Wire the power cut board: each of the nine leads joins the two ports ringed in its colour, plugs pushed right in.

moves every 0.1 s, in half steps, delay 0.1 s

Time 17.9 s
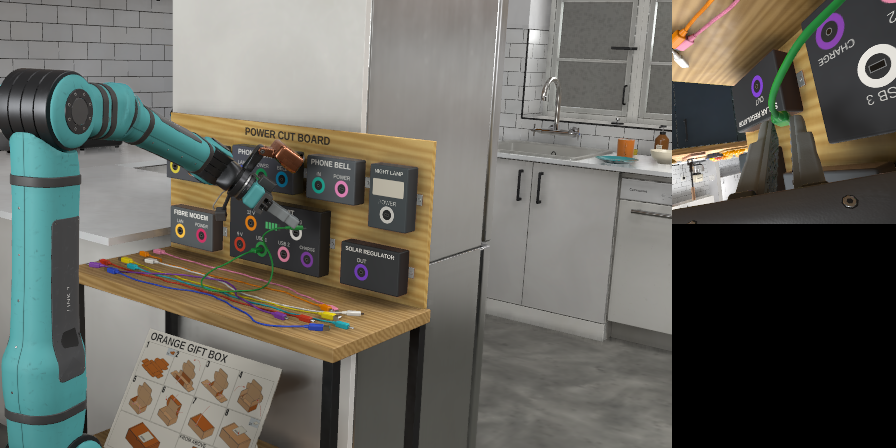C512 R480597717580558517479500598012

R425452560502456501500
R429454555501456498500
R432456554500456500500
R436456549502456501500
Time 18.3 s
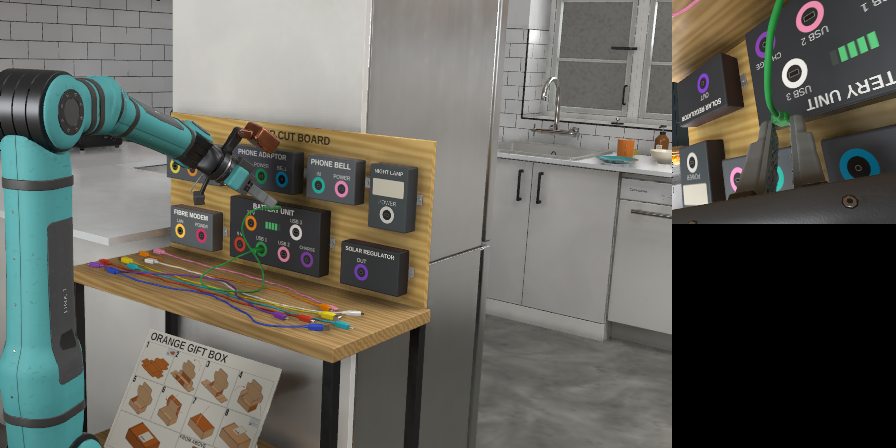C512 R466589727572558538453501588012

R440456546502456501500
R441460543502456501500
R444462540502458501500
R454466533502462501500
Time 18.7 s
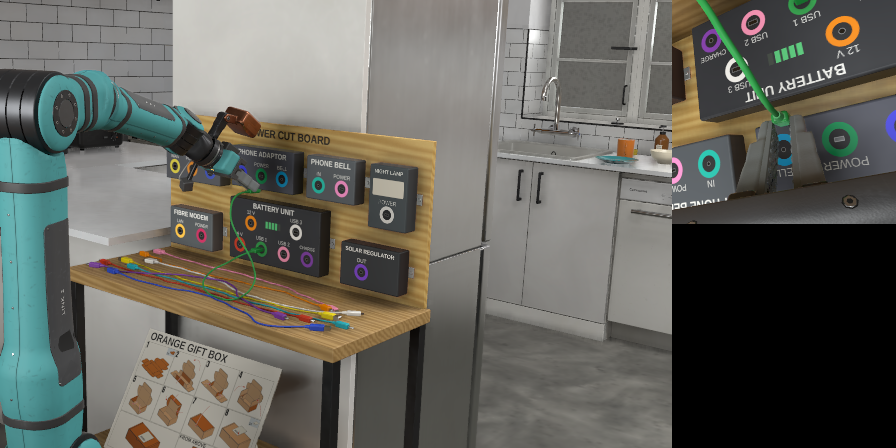C512 R455582736559558556431501572012

R466470525503468499500
R479482513502480501500
R491492505502490501500
hold
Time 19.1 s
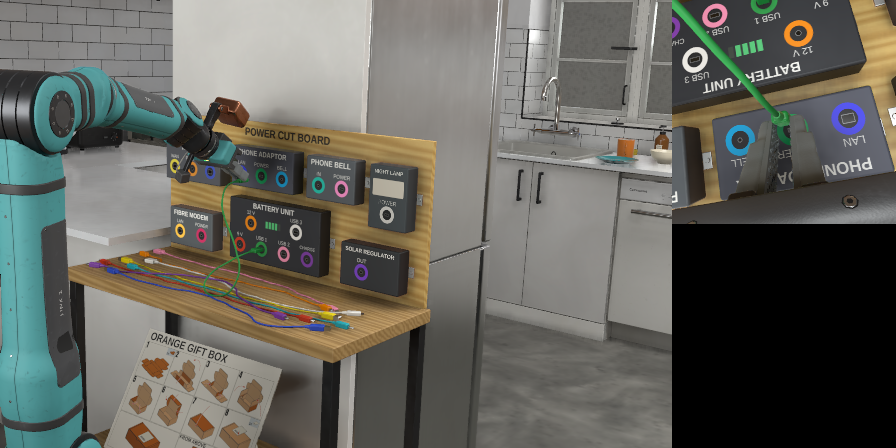C512 R450578740550557565421500561012

hold
hold
R508496508
R518494518
R527494533500502500500
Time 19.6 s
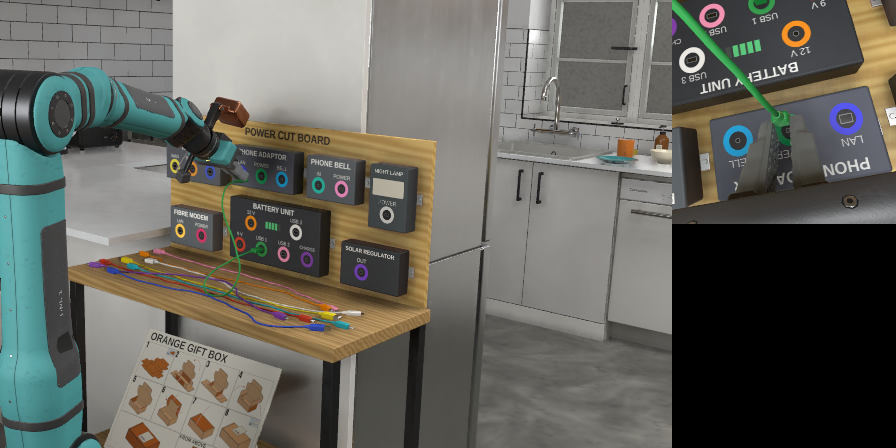C512 R451578741550557565421500561012

R530492536
R526492532
R520496524
R515496515
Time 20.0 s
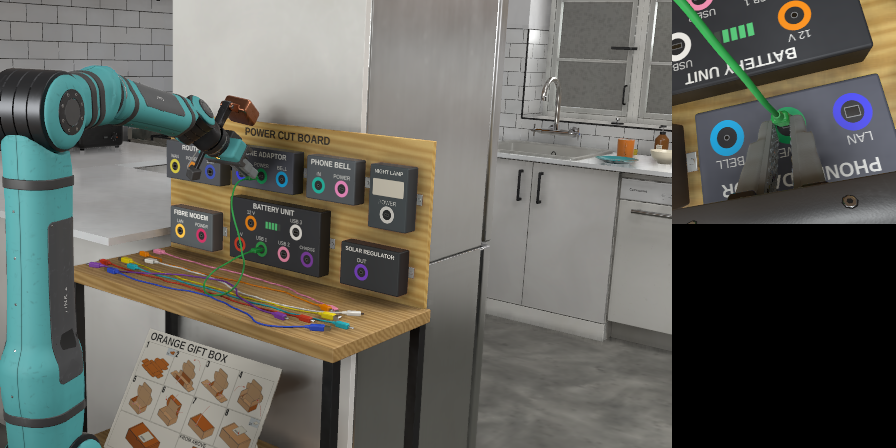C512 R456577747551557565421500562012

R514498514
R514502514
R515504517
hold
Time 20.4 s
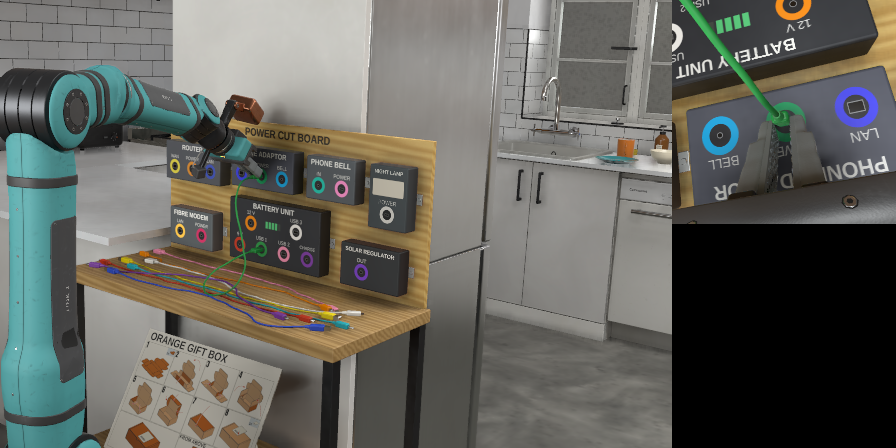C512 R458577749550558564421500562012

hold
hold
R505502504
R499498497501500498514
R500498496
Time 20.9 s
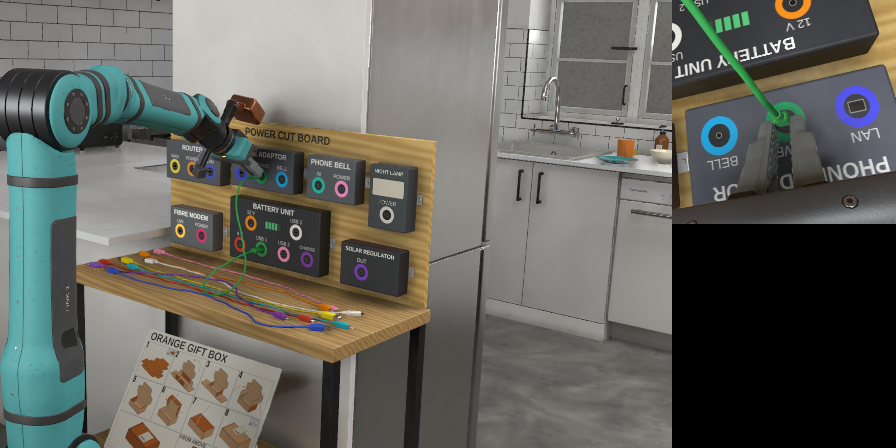C512 R458577749550558564421500562012

hold
hold
R494492493
R489486485
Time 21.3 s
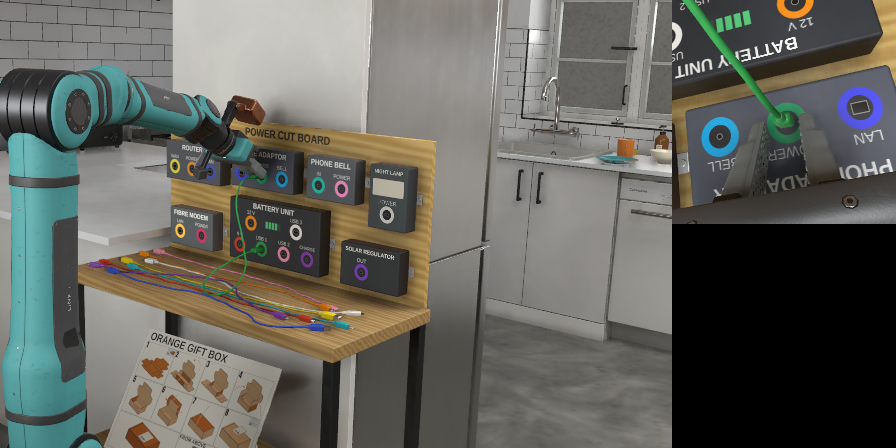C512 R458577749551557564422500562026

R478474476500498500500
R456456464500492500500
R437448465500482500500
R422458480500470500500
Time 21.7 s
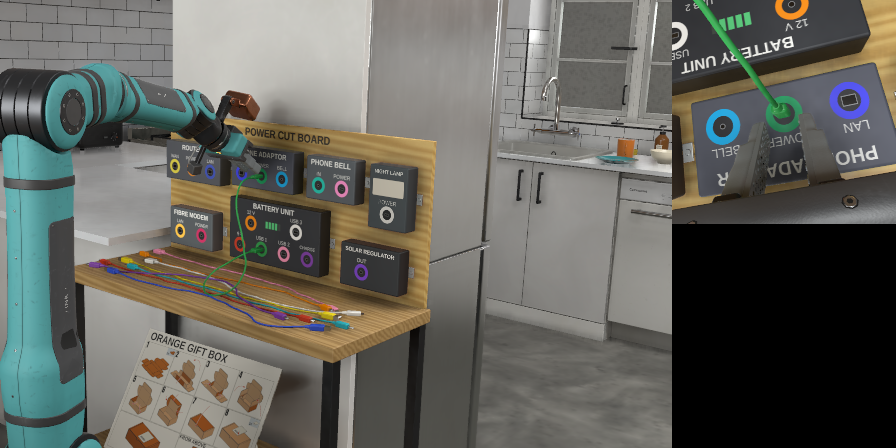C512 R453572745549557566420500560026

R417480502499460502500
R418506524499456502500
R421526534499454502496
R423542539499454502500
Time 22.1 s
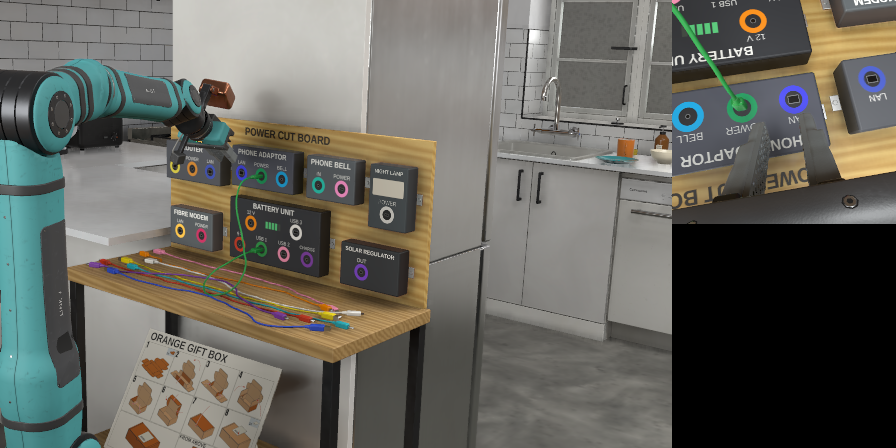C512 R438570746532558575408500539023

R426552543497454501500
R427562545497454501500
R428568548497454501500
R429576551497454501500
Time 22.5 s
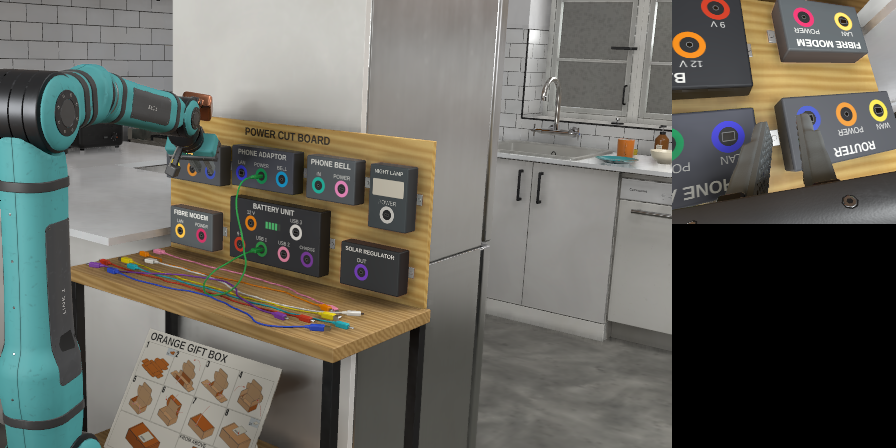C512 R424580754509559580401501511022

R431580551497454501500
R431584551499452502500
R433584552499452502500
R435584551497454501500
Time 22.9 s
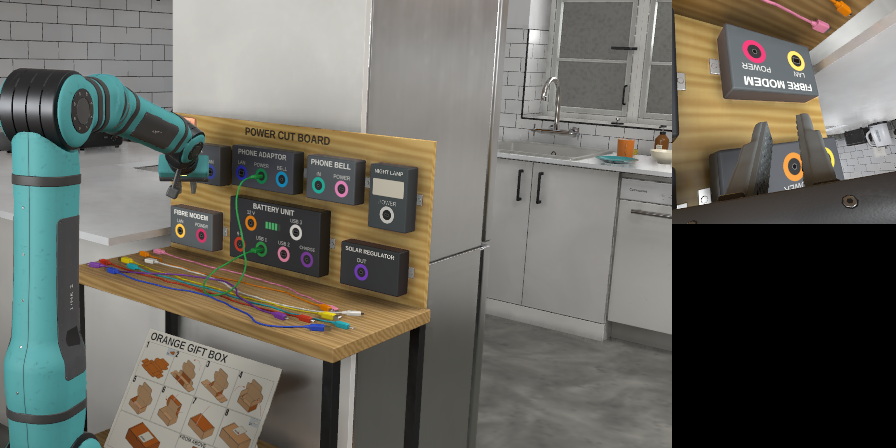C512 R412595764486561578402501482022

R436584549497454501500
R440582546497454501500
R443580543498454499500
R447578539496454498500
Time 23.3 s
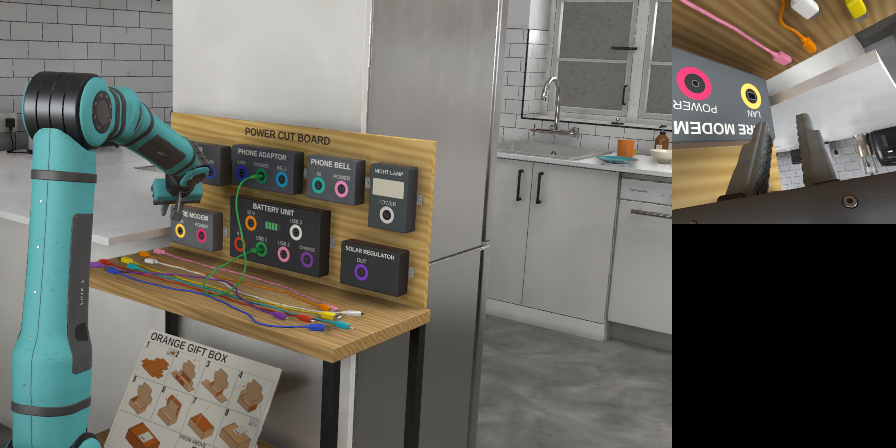C512 R400610773464562570411500454022

R451574534496454498500
R461562525496460498500
R473548517498468499500
R486524507498480499500
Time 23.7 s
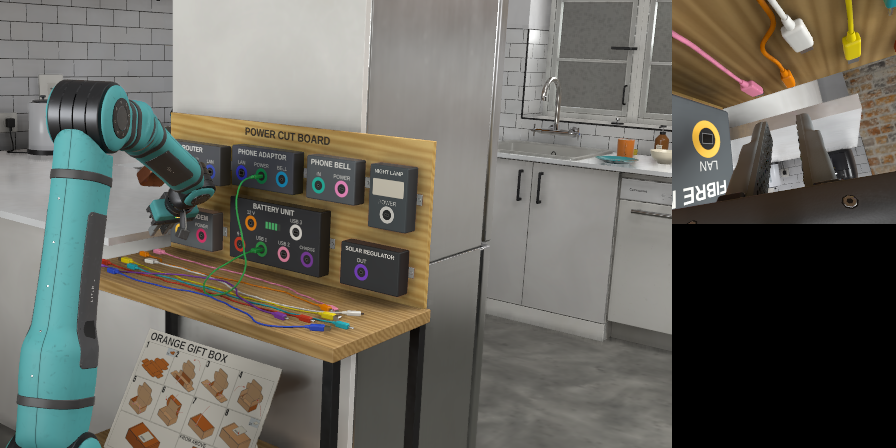C512 R392624780448564557426500432022

R496508500
hold
hold
hold
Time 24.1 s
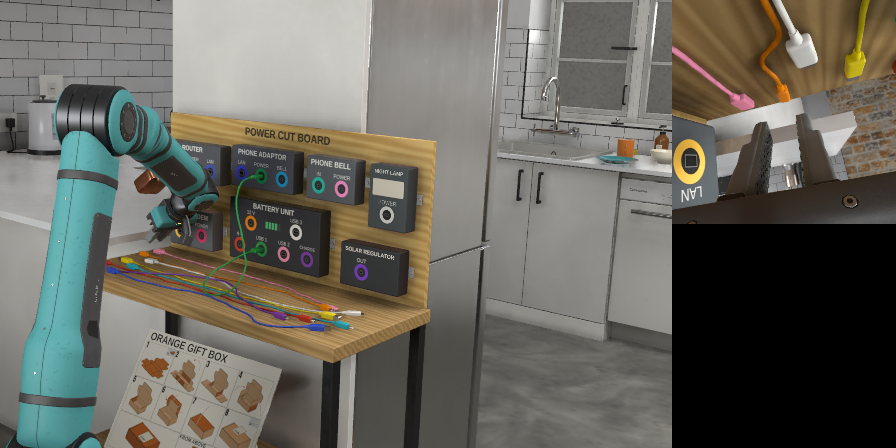C512 R391626780445565553431500428022

R488504508503500503500
R477510519508498508500
R464528528509498510500
R463542532511498511500
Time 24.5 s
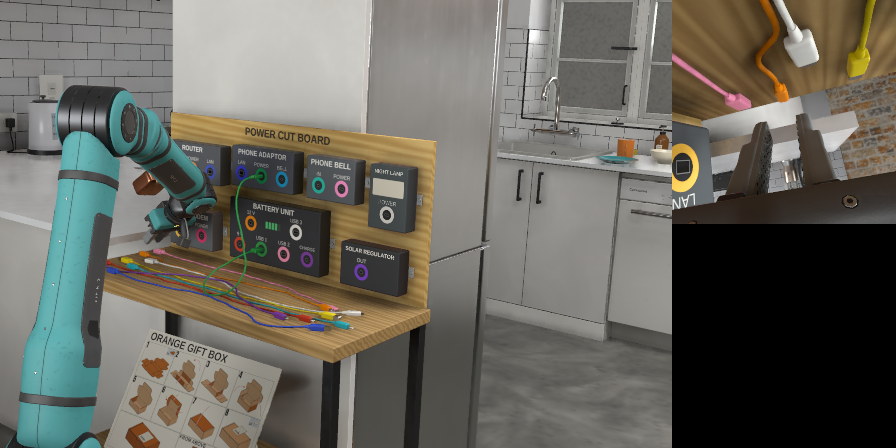C512 R387628784442561554431500427022

R471548523
R486542512
R496522500502500501500
R499508497
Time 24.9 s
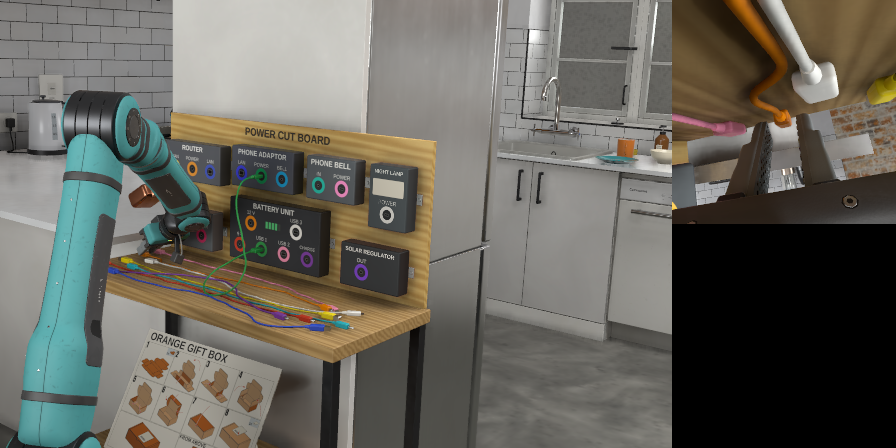C512 R384637787440557556432500427022

hold
hold
R501498498500500500478
hold
hold
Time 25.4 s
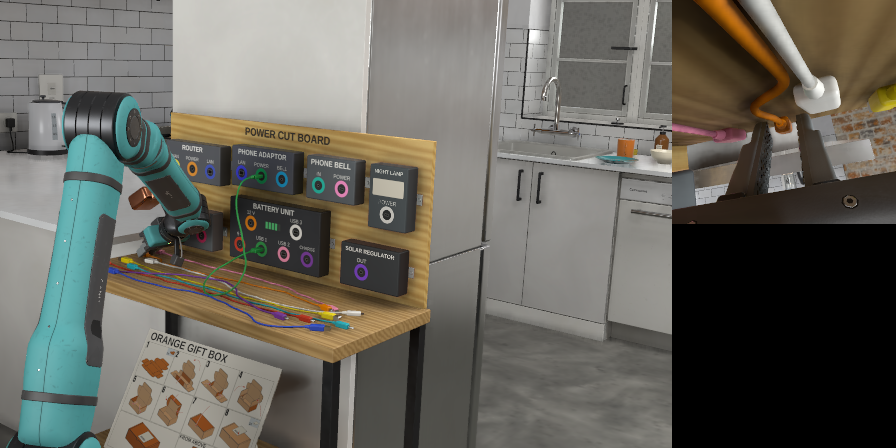C512 R383637787440557556432500427011

hold
R501494498
R502482494
R505464489500504500500
R507438477499510497500
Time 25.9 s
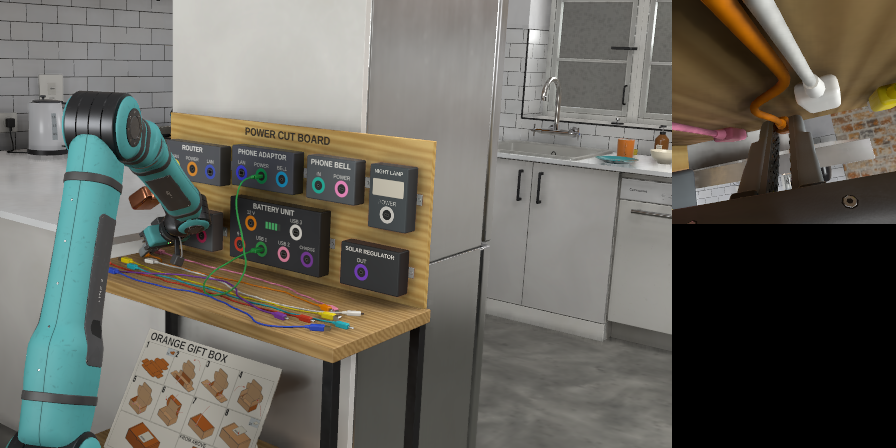C512 R384636787440557556432500427010

R510416465497518497500
R512404455496528494500
R513406447493536495500
R517418444493542495500
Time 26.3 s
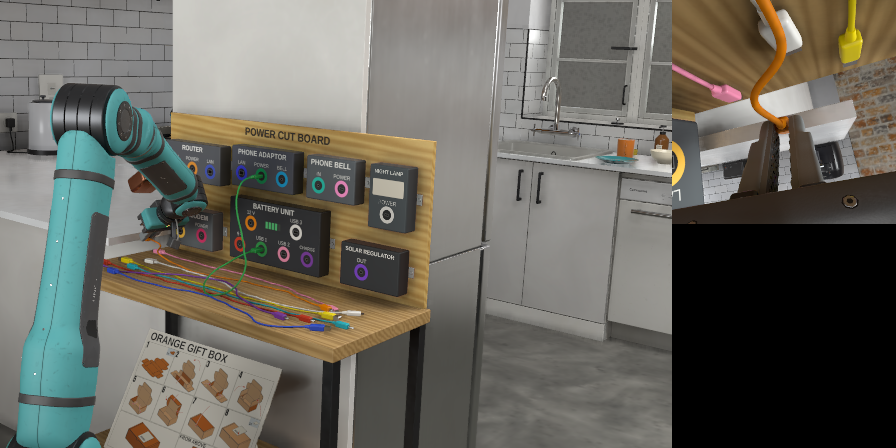C512 R386621781449560562423500436010

R524430443495542496500
R534444440497542497500
R541454439497542497500
R546462437498542499500
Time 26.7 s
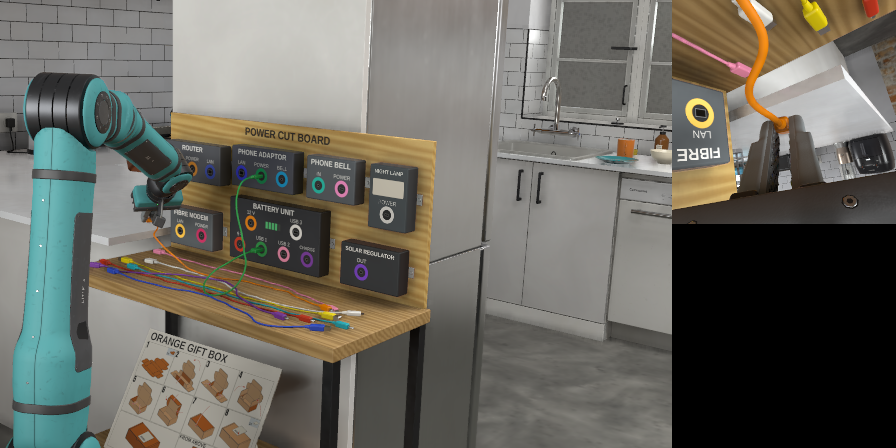C512 R390610772466563570410500456010

R550468436498542499500
R553474435498544499500
R557476435498544499500
R560482438501544498500
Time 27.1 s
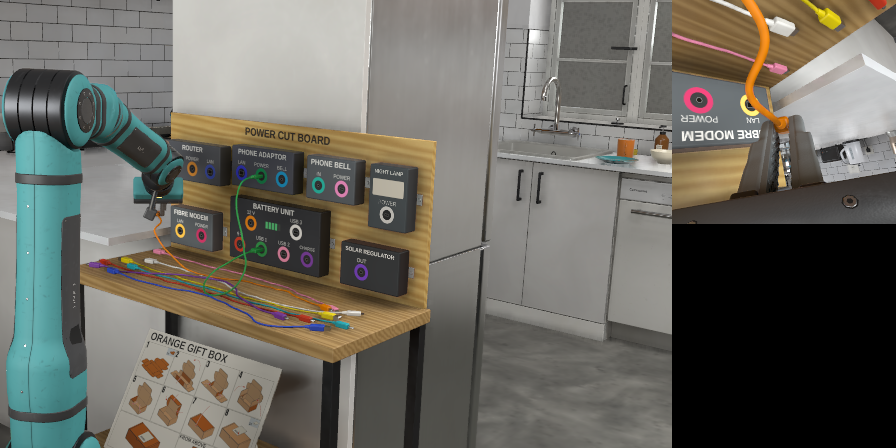C512 R400604759488564576401499485010

R565486443501542498500
R569492449501542498500
R573496455503542499500
R576502462503542499500
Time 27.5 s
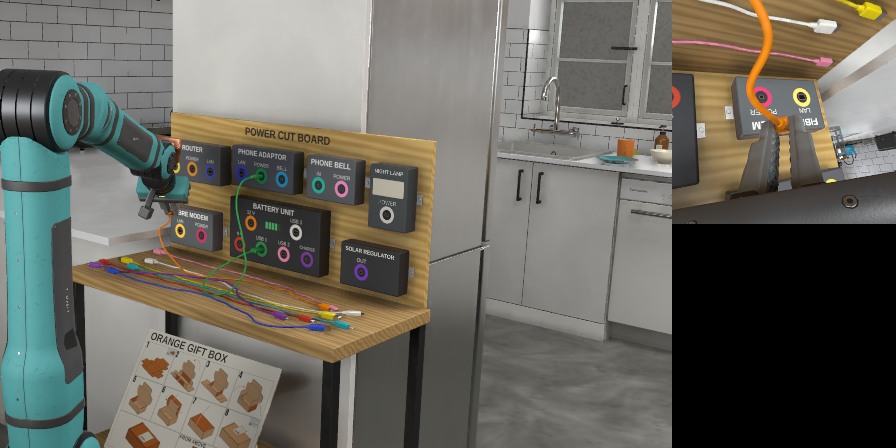C512 R412602749509563577401500512010

R580504470503544499500
R585510479503544497500
R590514486505544498500
R594518494506542496500
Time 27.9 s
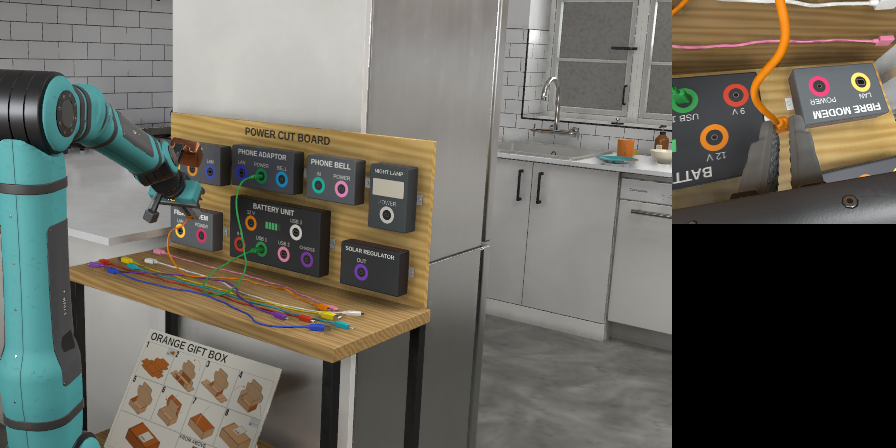C512 R426603744530561573407499538010

R591520499506540496500
R575518503504534495500
R557514504504524495500
R532506502502514496500
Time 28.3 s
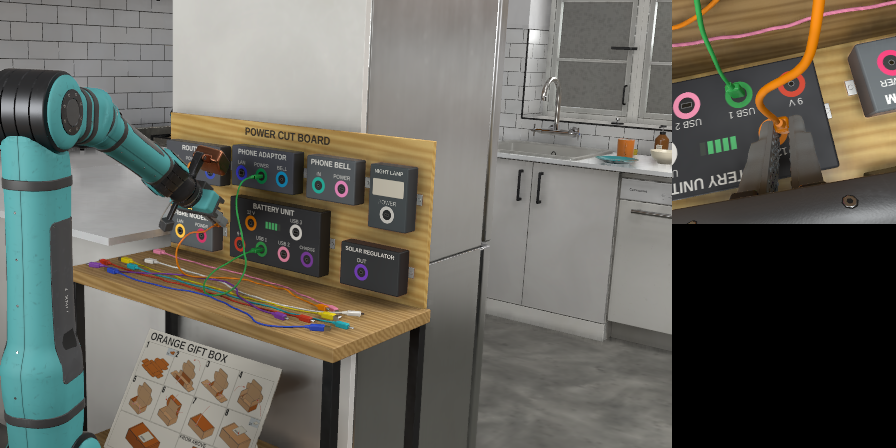C512 R441607744547558567419499558010

hold
hold
hold
R511498509
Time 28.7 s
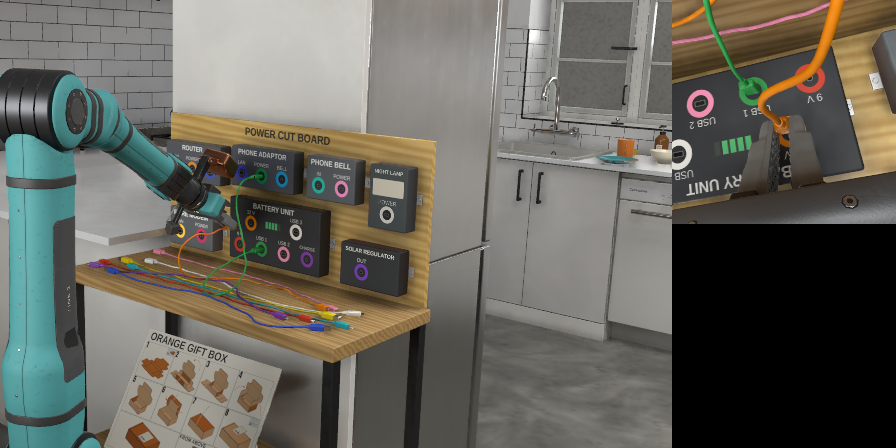C512 R444608744550557565421500561010

R521498522
R529500534503500499500
R530498536
R526496530
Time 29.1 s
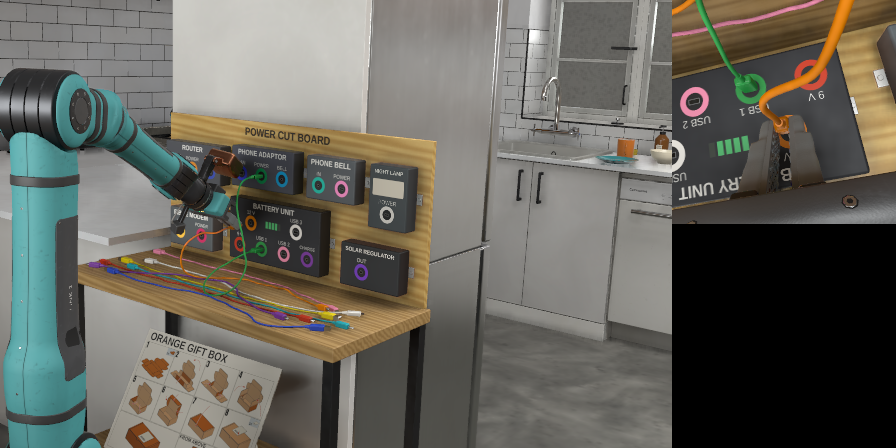C512 R448608749550557565421500561010

R521496522
R515496515
R514498514
R516502518
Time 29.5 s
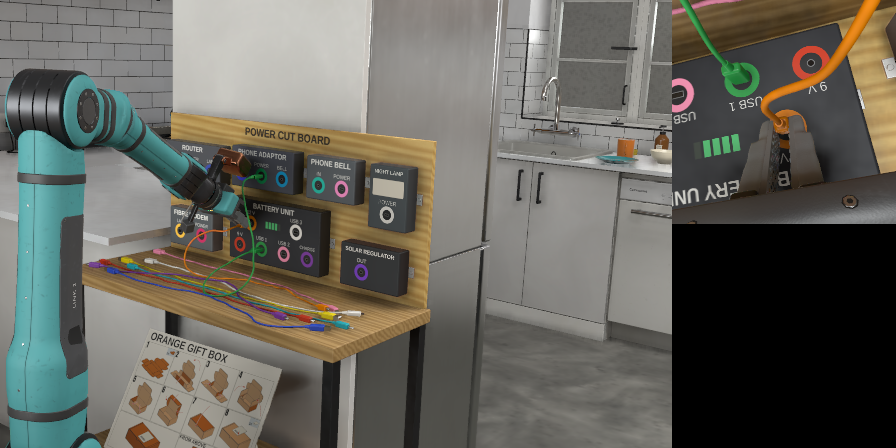C512 R451608753550556565421500561010

R516504518
hold
R512504512
hold
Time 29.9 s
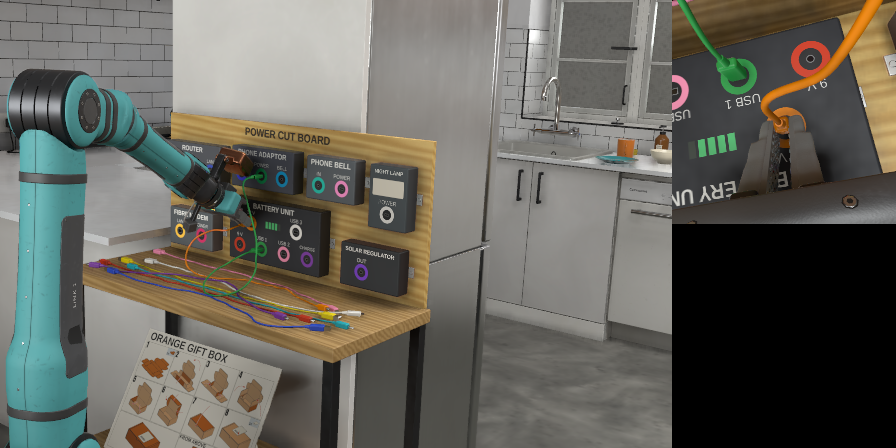C512 R452608754550557565421500561010

hold
R507502505
R501500498500500500514
R502498496
hold
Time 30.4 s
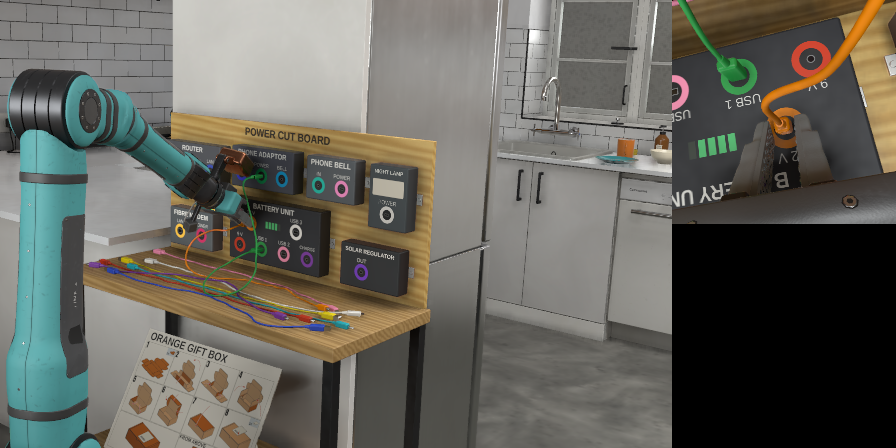C512 R453609755550557565421500561024

hold
R494492493
R489486485
R481474473500502500500
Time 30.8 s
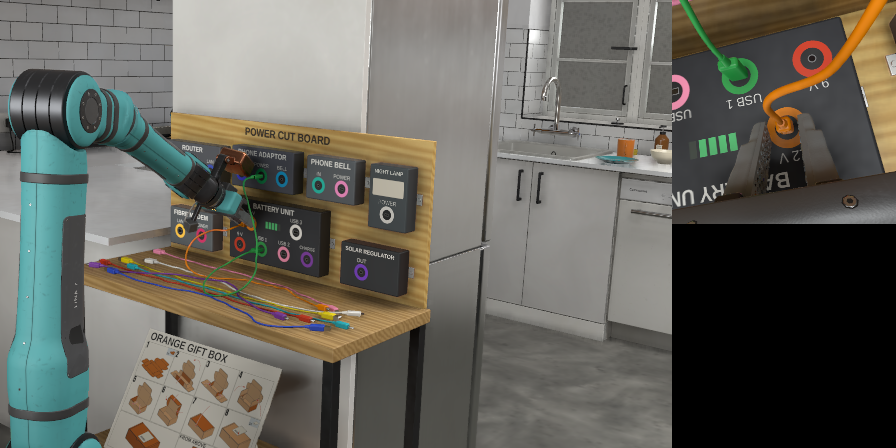C512 R452608754550557565421500561024

R468456452500506500500
R455444436497512501500
R449434420497522503500
R451434410496534505500
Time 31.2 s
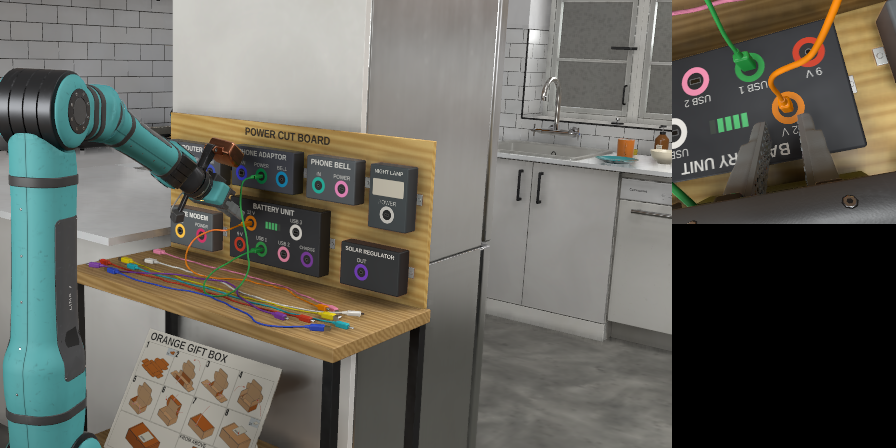C512 R444599743554558561425500567024

R460438408496540505500
R472442410495544507500
R489448413495544507500
R502454416494546508500
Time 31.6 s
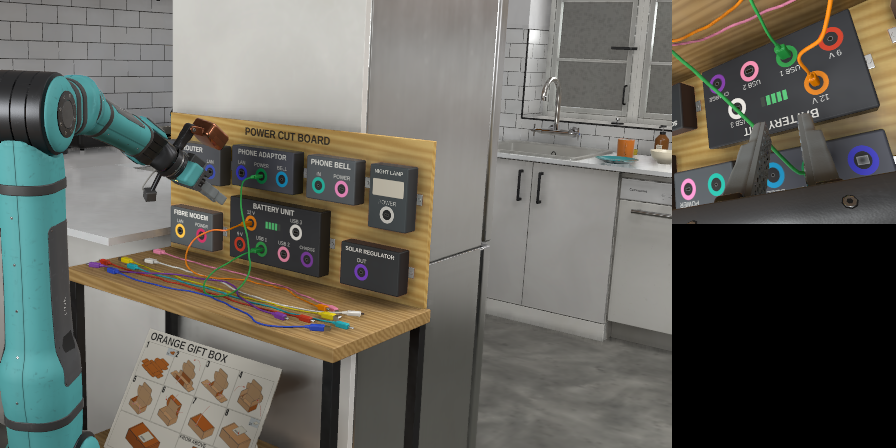C512 R439588727566561544445499584024

R519460419494544508500
R532466422494544510500
R550472428494544510500
R563476431495546511500
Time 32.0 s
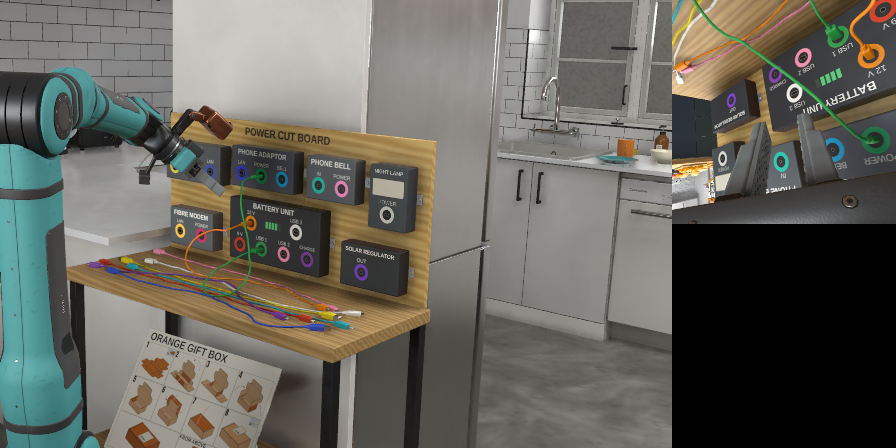C512 R442582715571566526467499594024

R582484434497546512500
R595490438498544510500
R606498442498544510500
R609504446498544510500
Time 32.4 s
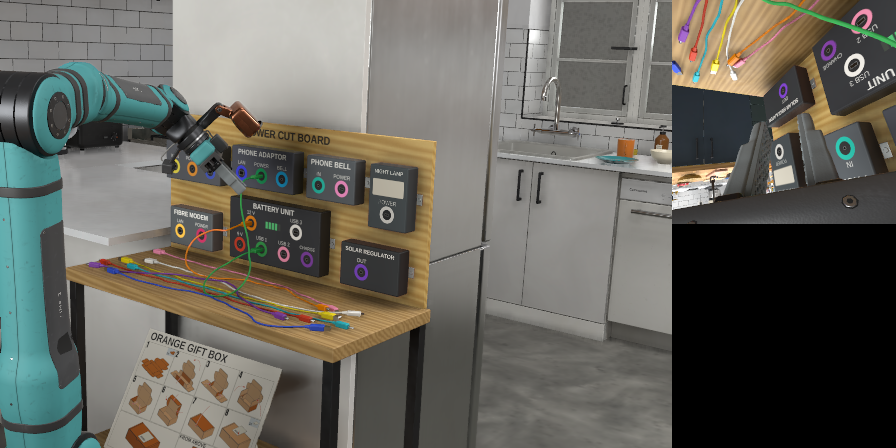C512 R459580702569572502497499600024

R607512451501546509500
R600522457501546507500
R591532464500546504500
R580544470499544502500
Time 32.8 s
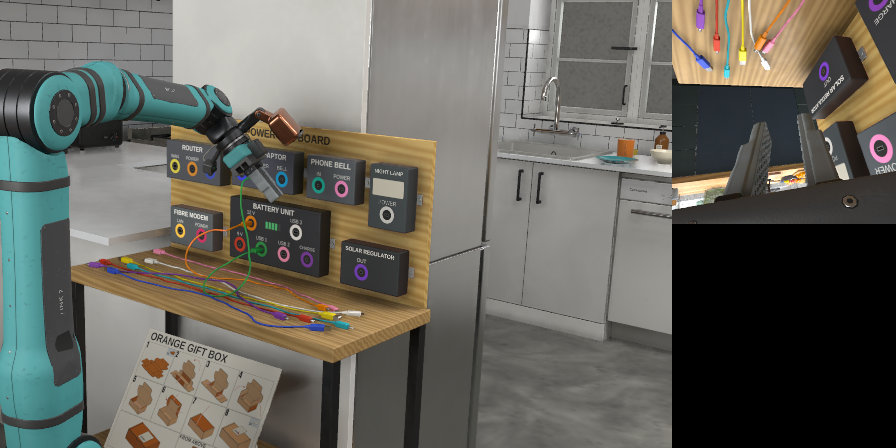C512 R478584694563576484526499597024

R568554476498544499500
R557564483499546497500
R546572489497546497500
R536582498495544496500
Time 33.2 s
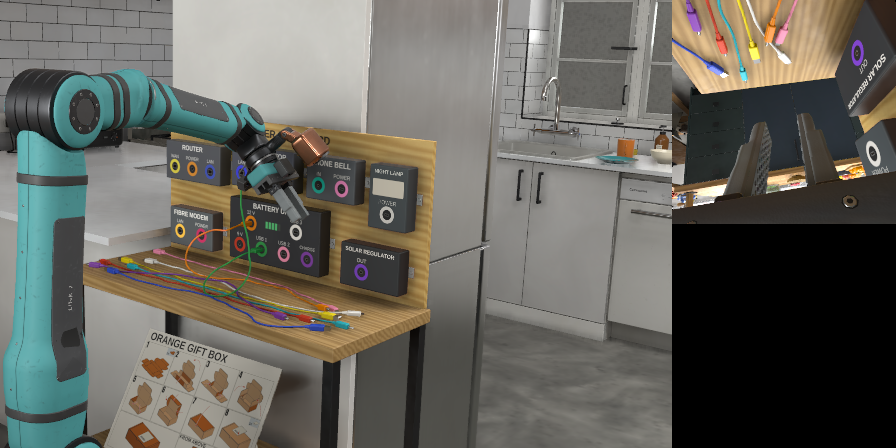C512 R489595690556575466552499585024

R524590504494544493500
R513596510492540492500
R505596519494532493500
R500590526497520497500
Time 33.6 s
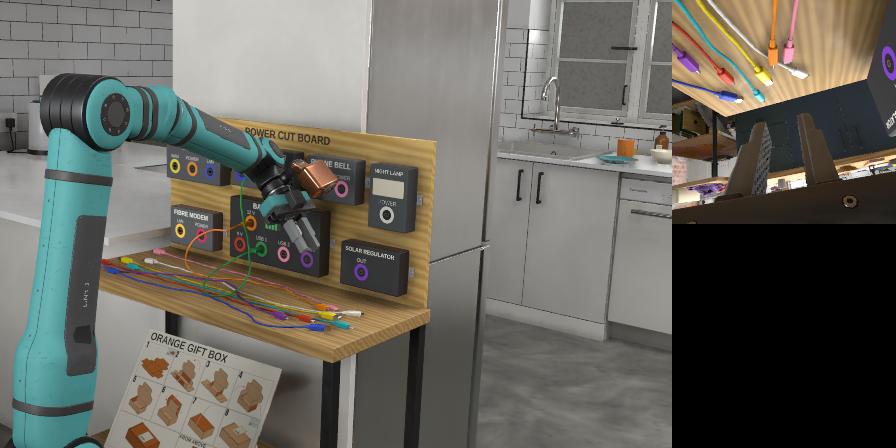C512 R492613692549571450572500569024

R497572527
R497550523
R497526512500500500500
R498510504
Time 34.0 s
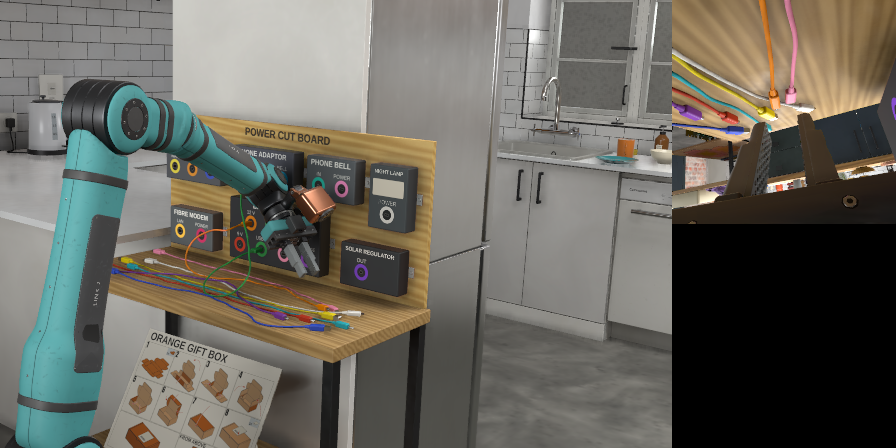C512 R492624697547571447575500566024

hold
hold
R508500486500502500500
R517504470500506500500
R529512447500510500500
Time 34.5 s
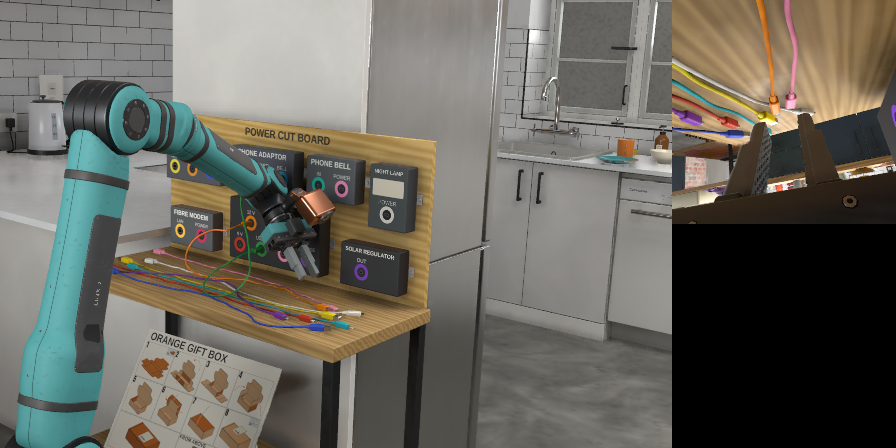C512 R492624696547571447575500566024

R537520431500512500500
R539532427500512500500
R534542438500510500500
R520544463500506500500
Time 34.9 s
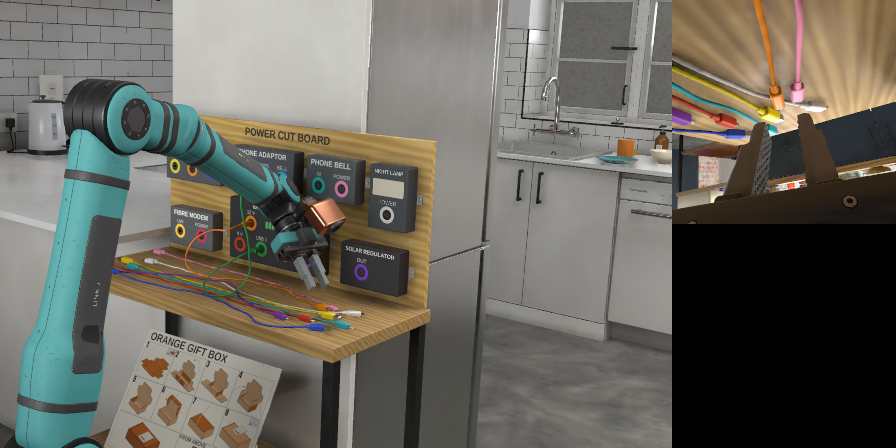C512 R499629684542571444580500560024

R510538482500504500500
R502522494
R499510497
R499506497500500500476
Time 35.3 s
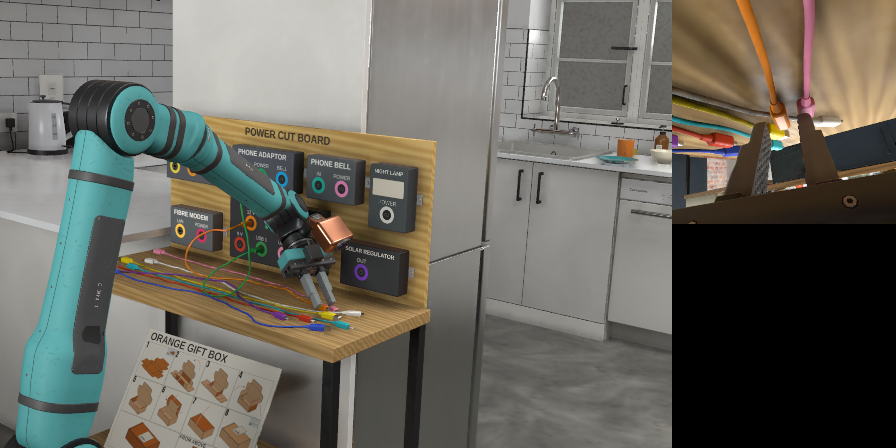C512 R501635681541571443582500558024

hold
hold
hold
R497502497
